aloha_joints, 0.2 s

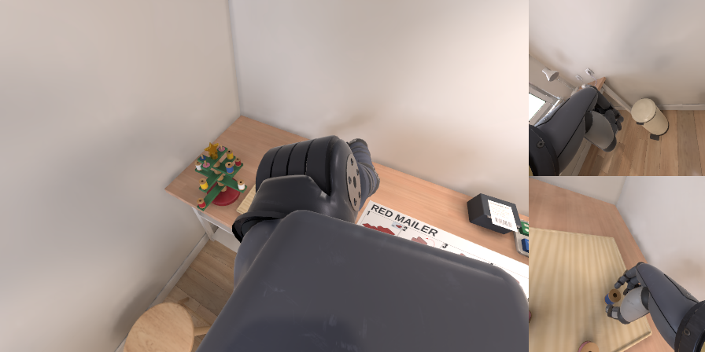R joints -31 38 72 32 88 -54 -63, 34 -762 44, 16 15 -98, 68 -74 0, 22, tips 15 21 124, 16 73 126, 6 44 74, -10 40 66, -21 39 59. L joints 9 79 -75 121 -28 -64 125, 338 409 118, 23 12 -97, -88 -41 -26, 0, tips 21 -44 80, 18 -48 125, 6 -43 74, -10 -40 66, -22 -39 60. Torso joints 881. Base. Head -71 52. Camera 75 -72 785, 20 -58 -79, -95 -32 0
[0.154, 1.385, -1.306, 2.106, -0.481, -1.123, 2.178, 0.00, 0.021, -0.044, 0.080, 0.018, -0.048, 0.125, 0.006, -0.043, 0.074, -0.010, -0.040, 0.066, -0.022, -0.039, 0.060, -0.540, 0.667, 1.253, 0.556, 1.531, -0.949, -1.096, 0.23, 0.015, 0.021, 0.124, 0.016, 0.073, 0.126, 0.006, 0.044, 0.074, -0.010, 0.040, 0.066, -0.021, 0.039, 0.059, 0.881, 0.000, 0.000, 0.000, -1.240, 0.909]

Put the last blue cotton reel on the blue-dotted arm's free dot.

[0.153, 1.386, -1.306, 2.105, -0.483, -1.122, 2.181, 0.00, 0.022, -0.045, 0.081, 0.017, -0.048, 0.125, 0.006, -0.043, 0.075, -0.010, -0.040, 0.066, -0.022, -0.039, 0.060, -0.525, 0.678, 1.251, 0.521, 1.532, -0.944, -1.129, 0.23, 0.015, 0.021, 0.124, 0.015, 0.073, 0.126, 0.006, 0.044, 0.074, -0.010, 0.040, 0.065, -0.020, 0.039, 0.059, 0.881, 0.000, 0.000, 0.000, -1.240, 0.909]
